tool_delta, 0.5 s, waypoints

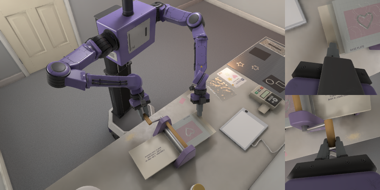R 9 840 537, 25 90 -36, -85 2 -53, 22. L 332 899 593, 8 85 -52, -99 1 -13, 0. Camera 1832, 0 78 63, 100 0 0

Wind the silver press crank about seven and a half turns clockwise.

R457444597498498499491 L488500520499497499500
